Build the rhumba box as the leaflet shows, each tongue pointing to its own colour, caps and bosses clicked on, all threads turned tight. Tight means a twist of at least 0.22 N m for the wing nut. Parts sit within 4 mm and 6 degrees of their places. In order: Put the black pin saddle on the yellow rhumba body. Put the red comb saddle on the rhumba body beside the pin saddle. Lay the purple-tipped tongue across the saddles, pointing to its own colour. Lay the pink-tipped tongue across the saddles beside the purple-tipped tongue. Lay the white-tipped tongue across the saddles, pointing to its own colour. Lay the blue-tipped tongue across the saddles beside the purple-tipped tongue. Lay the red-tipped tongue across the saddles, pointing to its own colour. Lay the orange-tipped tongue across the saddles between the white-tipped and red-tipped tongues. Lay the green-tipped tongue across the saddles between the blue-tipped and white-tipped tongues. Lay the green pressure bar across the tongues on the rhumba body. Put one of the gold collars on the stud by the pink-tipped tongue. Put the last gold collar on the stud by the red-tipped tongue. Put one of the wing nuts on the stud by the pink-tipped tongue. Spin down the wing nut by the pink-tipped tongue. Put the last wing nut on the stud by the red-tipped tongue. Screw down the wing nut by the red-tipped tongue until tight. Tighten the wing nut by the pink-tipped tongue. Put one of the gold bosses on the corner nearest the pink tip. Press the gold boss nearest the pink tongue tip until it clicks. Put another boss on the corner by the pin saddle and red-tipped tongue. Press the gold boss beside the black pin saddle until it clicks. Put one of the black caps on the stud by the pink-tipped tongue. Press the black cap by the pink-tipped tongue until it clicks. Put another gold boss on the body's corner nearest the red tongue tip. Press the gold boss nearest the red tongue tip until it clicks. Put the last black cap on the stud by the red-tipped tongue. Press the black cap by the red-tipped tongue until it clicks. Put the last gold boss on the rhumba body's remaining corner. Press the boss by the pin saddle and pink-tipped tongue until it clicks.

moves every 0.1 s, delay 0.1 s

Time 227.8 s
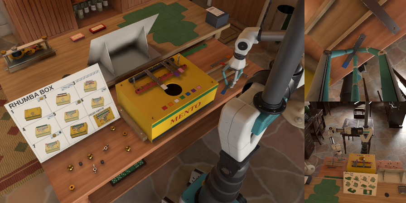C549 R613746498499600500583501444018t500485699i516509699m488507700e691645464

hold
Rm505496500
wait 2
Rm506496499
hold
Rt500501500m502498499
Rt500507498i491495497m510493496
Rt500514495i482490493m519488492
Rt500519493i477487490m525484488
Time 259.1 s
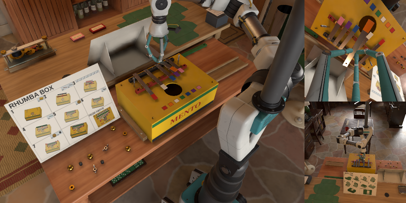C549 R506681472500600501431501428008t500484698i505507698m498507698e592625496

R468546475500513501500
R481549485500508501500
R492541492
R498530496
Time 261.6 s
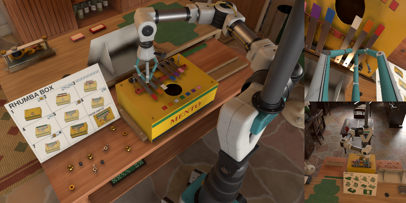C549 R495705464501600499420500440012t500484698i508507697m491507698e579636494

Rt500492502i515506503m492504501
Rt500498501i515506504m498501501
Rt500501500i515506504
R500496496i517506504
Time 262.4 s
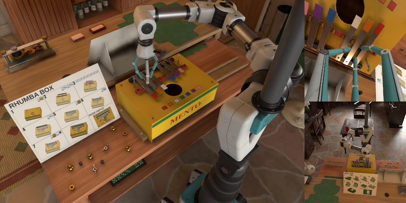C549 R494701464500600499420500440040t500477699i529515701m480512700e578635493

R476490491506503506500i491496498
R482495494505502504500i489496498
R489497495
hold
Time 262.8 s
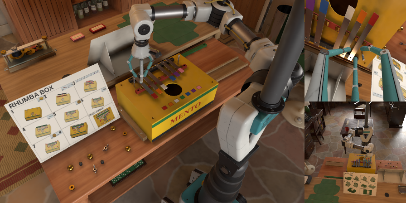C549 R487699462495600505419499442034t500477699i522512700m480512700e574632491

hold
hold
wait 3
R500489499m499500500
R502479502500498500500e504488500
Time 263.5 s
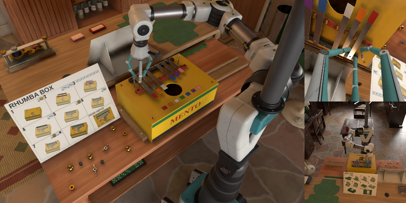C549 R486698462494600506419499442034t500477699i520512700m480512700e573631491

R507470513500491500500
R513469526501483499500
R521480542501473497500
R527495554501465496500
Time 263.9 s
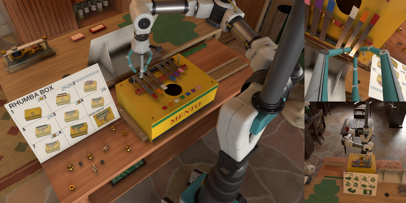C549 R488691465494600506423499436034t500477699i520512700m479512700e576627491

R530507562500460496500
R531512565500458496500
R532514565500457496500
R532515564500456497500
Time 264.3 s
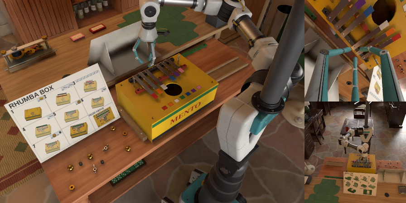C549 R495691480495600504448501414034t500477699i520512700m479512700e587629496

R532518563500457497500
R531523562500458497500
R529531559500460497500
R527539554500463498500
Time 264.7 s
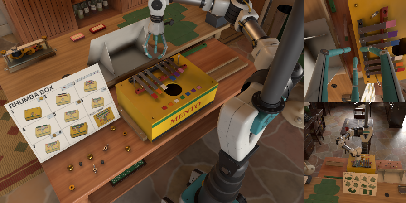C549 R506697503498600501498501400034t500477699i520512700m479512700e597634499

R523549546500468498500
R519556538500474499500
R514563528500481499500
R509567519500487500500
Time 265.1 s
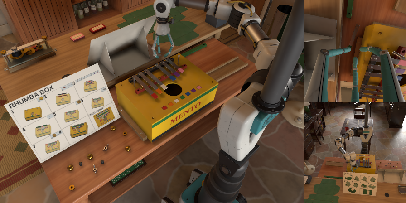C549 R514711519500600500534500406034t500477699i520512700m479512700e602641500

R506564510500492500500
R503557504
R501543500
R500529499
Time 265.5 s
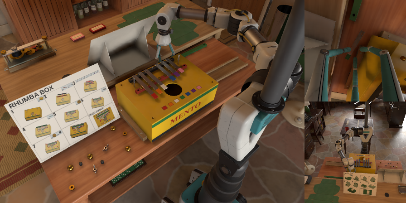C549 R517731524500600499545499410034t500477699i520512700m479512700e602650500

R500516498
hold
hold
hold
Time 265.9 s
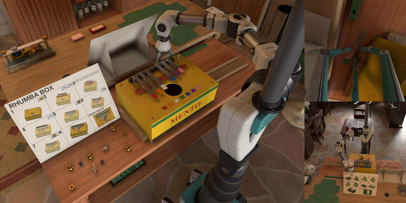C549 R517739525500600499545499411034t500477699i520512700m479512700e602654500

hold
R500498499
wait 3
R500504498501502500500
R500511498501503500500
R501516498501503500500
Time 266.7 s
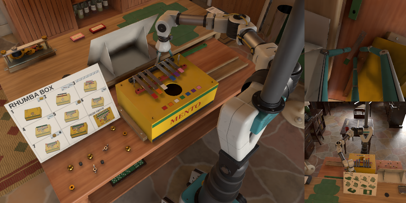C549 R517740525500600500545500410034t500477699i520512700m479512700e602654500

R501517499501503500500e498506499
R500514499
R500511498
hold
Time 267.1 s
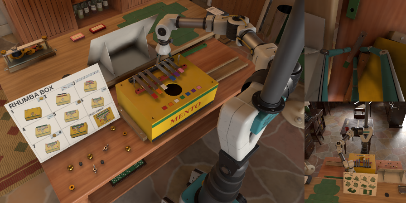C549 R517745525500600501542500409034t500477699i520512700m479512700e601656499

R500503498
hold
hold
Rt500505500i496498500m504498500
hold
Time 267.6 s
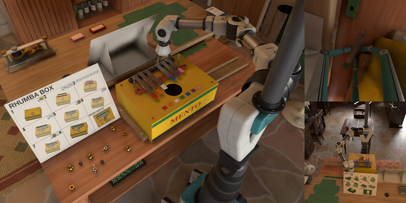C549 R517746524500600501541501409034t500477699i521512699m480512699e601656499

R501502499500500500500t500505500m504498500
Rt500505500i495498500m504498500
Rt500505500m504498500
Rt500499500i496498500
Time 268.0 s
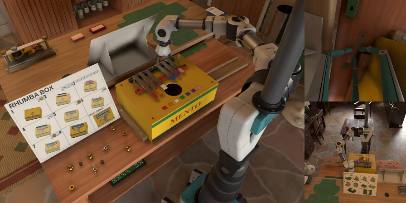C549 R517746524500600500541500409025t500483700i518510699m483510699e601656499

Ri495498500m504497500
Rm504497500
Ri495498500m504497500
Ri495498500m504497500
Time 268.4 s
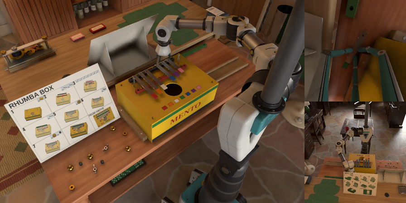C549 R517746524500600500541500409021t500482699i515508699m486508699e601656499

Ri495498500m504497500
Ri495498500m504497500
Ri495498500m505497500
Ri495498500m505497500
Ri499500500m505496500
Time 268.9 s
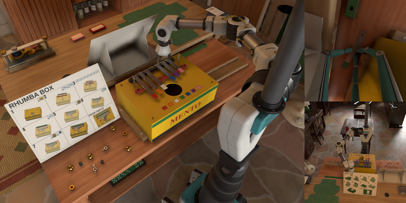C549 R517746524500600500541501409015t500482700i511506700m491506700e601656499

Rm505496499
Rm506496499
Rt500503499i494498498m505496498
Rt500511497i485492494m513491494
Rt500517494i477488490m521486489
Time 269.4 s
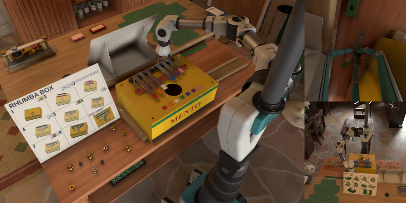C549 R516746524499600500541501409011t500482699i510505700m494505700e601656499

Rt500519493i476486488m521484488
hold
Ri478486489
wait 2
R500492498
R500481498
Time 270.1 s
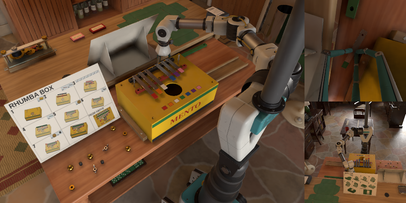C549 R517746525499600501541501409007t500483698i507505699m499505698e601656499

R500463498
R500447498
R500435499
R500430499
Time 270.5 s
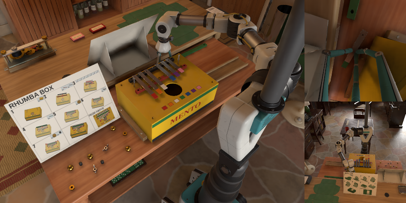C549 R517740524500600500541501409007t500483699i506505699m499505698e602652500

R500427496500497500500
R500426491500493500500
R499428483500483499500
R498433473500474499500
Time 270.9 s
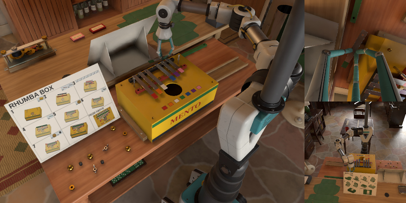C549 R517716524499600501543501410007t500483699i506505699m499505698e604643500

R497445464500464499500
R497459458500458499500
R497474455500454499500e500489499
R497484453499452500500e500492499
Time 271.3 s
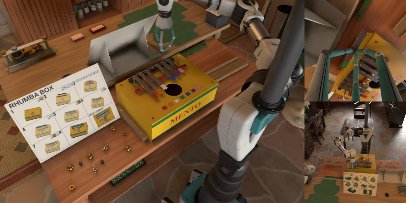C549 R516698515500600501570501429007t500483699i506505699m499505698e604635500

R497493453499451500500e500498500
R497498452499451500500e498501500
R497502452500451500500
R496503453500452500500
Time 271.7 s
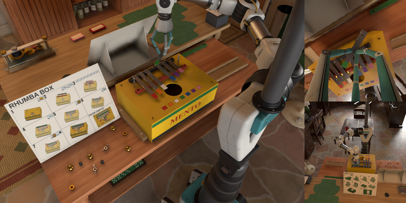C549 R515695501500600500596500474007t500483699i506505699m499505698e603633500

R496504452500452500500
R497504453500452499500
R497507457500456499500
R497509462499461499500
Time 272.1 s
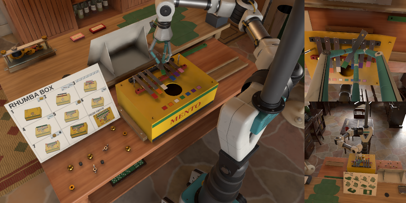C549 R514696486500600501597500525007t500483699i506505699m499505698e601634500

R498512473499473500500
R499512484499484500500
R500509492
hold
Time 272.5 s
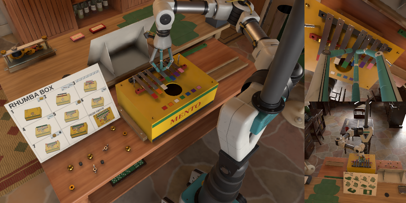C549 R513699477500600500583500555007t500483699i506505699m499505698e598636499

hold
hold
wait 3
R499502499499499500500
R499506500499498499500
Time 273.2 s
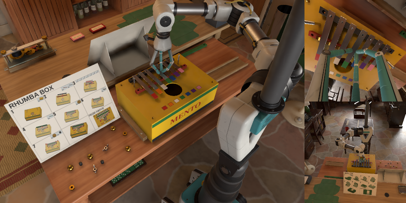C549 R513701476500600500581500559007t500483699i506505699m499505698e598637499

R499509500
R499510499
hold
hold
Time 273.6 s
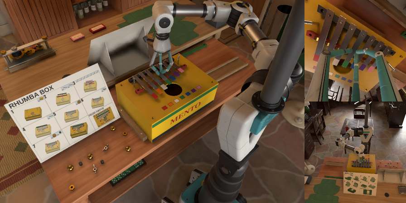C549 R513704476501600499580500560007t500483699i506505699m499505698e598639499

R500501499
hold
hold
Rt500517495i482488491m516486491
Rt500508498i494495496m502494496
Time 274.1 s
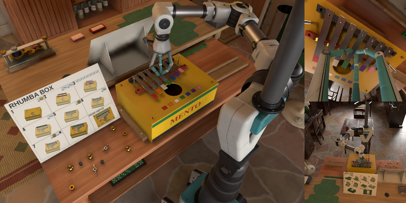C549 R513704476501600499580500560007t500483698i506505699m499505698e598639500

Rt500498500i508503500m487503500
Rt500494501i513506501m482506501
Rt500493501i514506502m483506502
Rt500493501i507504501m484507503
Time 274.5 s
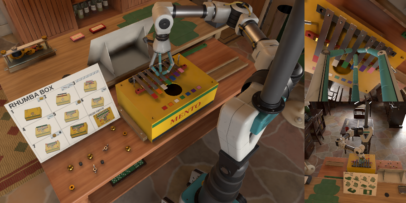C549 R513704477501600499580500560020t500480699i516509699m491507696e598639500

Rt500497501m483507504
Rt500500501m482507505
R502495497t500501500m481508505
R502485497m480508505
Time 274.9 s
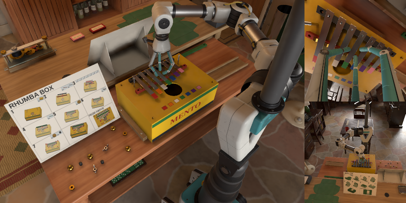C549 R512704477501600499580500560028t500476700i520512699m488508696e598639499

R503470499m479509505
R505454504500501500500m481507504
R509447517501503501500m504498500e514476500
R517450533501506501500m512495498e524478501
